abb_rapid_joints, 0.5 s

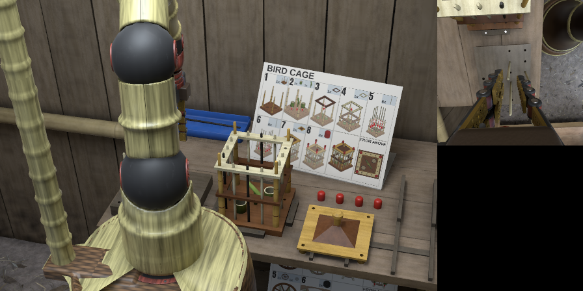R joints -14 13 31 104 0 32 107, 511 117 248, 0 0 -100, -100 7 0, 24. Torso joints 372. Base. Camera -889 -359 1261, 79 20 -58, 22 -97 -4
MoveAbsJ [-13.6,12.7,31.1,103.8,0.1,32.3,107.5], vmax, fine, tool0;
g_MoveTo 24.0;
Set_torso [372.5];
Set_base [0.0,0.0,0.0];

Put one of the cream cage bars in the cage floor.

MoveAbsJ [-12.4,15.8,32.1,102.1,2.6,30.7,104.1], vmax, fine, tool0;
Set_base [0.1,0.0,0.0];
